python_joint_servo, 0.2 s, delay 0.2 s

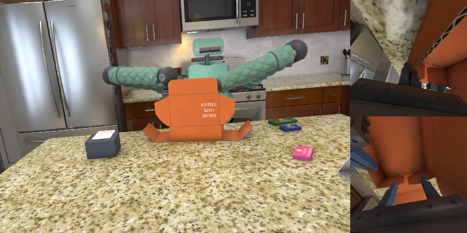R joints 110 40 -102 97 104 -89 -35, 815 -182 999, 2 0 -100, 100 -1 2, 61. L joints 117 26 -116 104 -46 36 -36, 732 -120 971, -2 -65 -76, 100 -2 0, 2. Torso joints 516. Base. Camera 1951 -3 1307, -96 -14 -24, -12 99 -8
right.servo_j([1.928, 0.705, -1.789, 1.687, 1.813, -1.545, -0.610])
right.gripper.move(0.061)
left.servo_j([2.034, 0.460, -2.019, 1.822, -0.802, 0.634, -0.636])
left.gripper.move(0.002)
torso.move(0.516)
base.move(0.000, 0.000, 0.000)

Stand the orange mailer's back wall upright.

right.servo_j([1.926, 0.703, -1.803, 1.687, 1.831, -1.543, -0.611])
left.servo_j([2.043, 0.456, -2.027, 1.821, -0.805, 0.632, -0.623])
left.gripper.move(0.000)
